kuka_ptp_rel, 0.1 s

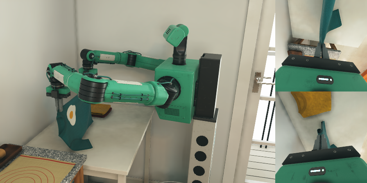R joints 92 16 -79 81 -90 102 -31, 634 -18 1028, 1 0 -100, -99 -12 -1, 4. L joints 117 58 -112 98 104 -89 -46, 589 371 1027, -1 0 -100, -99 -12 1, 4. Torso joints 583. Base. Camera -211 1498 1586, 30 -90 -32, -94 -33 3

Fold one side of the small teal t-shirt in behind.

R: PTP_REL {A1 0.03, A2 -0.05, A3 0.18, A4 -0.06, A5 -0.03, A6 0.19, A7 0.00}
R: GRIP(3.3)
L: PTP_REL {A1 0.09, A2 -0.01, A3 -0.09, A4 -0.08, A5 0.05, A6 0.00, A7 -0.09}
L: GRIP(1.4)
SET_torso({t1 8.5})
